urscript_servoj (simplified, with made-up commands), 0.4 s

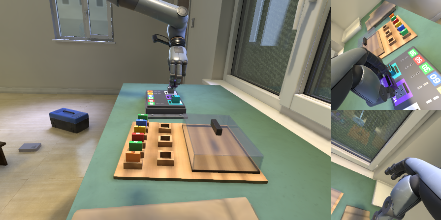R joints 104 48 -56 93 -102 99 -115, 505 21 1368, 0 0 -100, 100 0 0, 96, tips 17 -13 122, 29 106 124, 6 107 125, -18 107 121. L joints 1 74 -15 80 114 -71 -92, 416 501 891, -1 0 -100, -26 96 1, 21, tips 17 -28 123, 25 -66 125, 6 -65 125, -14 -43 56. Torso joints 772. Camera 476 -239 1054, -11 93 -36, 99 13 5
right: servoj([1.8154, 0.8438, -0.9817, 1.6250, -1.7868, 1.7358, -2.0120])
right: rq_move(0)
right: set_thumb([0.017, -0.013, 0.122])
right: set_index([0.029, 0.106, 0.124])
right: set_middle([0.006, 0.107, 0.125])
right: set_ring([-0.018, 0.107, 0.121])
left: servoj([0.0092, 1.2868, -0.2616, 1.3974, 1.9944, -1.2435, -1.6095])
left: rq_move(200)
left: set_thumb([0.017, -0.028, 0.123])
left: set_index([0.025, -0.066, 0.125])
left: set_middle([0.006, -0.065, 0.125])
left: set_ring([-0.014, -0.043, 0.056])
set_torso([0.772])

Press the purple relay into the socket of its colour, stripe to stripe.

right: servoj([1.8153, 0.8430, -0.9821, 1.6235, -1.7868, 1.7357, -2.0127])
left: servoj([0.0420, 1.2620, -0.2814, 1.3506, 1.9715, -1.2708, -1.6475])
left: rq_move(239)
left: set_thumb([0.026, -0.077, 0.095])
left: set_index([0.023, -0.039, 0.113])
left: set_middle([0.006, -0.037, 0.110])
left: set_ring([-0.013, -0.043, 0.056])
